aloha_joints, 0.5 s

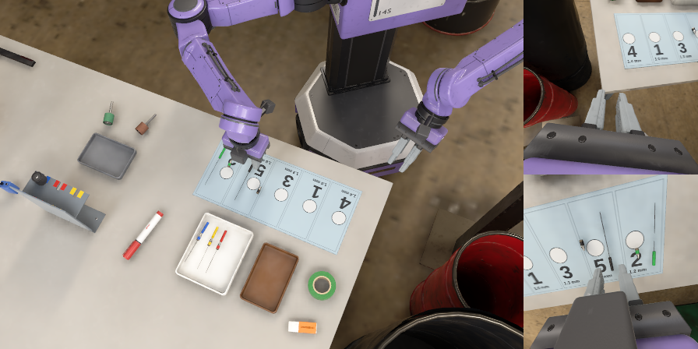R joints 110 92 80 109 -45 -123 97, 414 -471 48, 0 0 -100, -61 -79 0, 28. L joints 119 10 65 97 85 43 24, 509 -134 60, 36 -49 -80, -81 -59 0, 22. Torso joints 586. Camera 914 -465 1152, -38 1 -92, 21 98 -7
[2.076, 0.174, 1.140, 1.690, 1.482, 0.747, 0.425, 0.23, 1.918, 1.608, 1.391, 1.894, -0.788, -2.148, 1.689, 0.30, 0.586]

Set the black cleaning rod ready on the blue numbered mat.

[2.076, 0.174, 1.139, 1.691, 1.482, 0.746, 0.426, 0.23, 1.882, 1.618, 1.334, 1.903, -0.884, -2.025, 1.607, 0.16, 0.586]
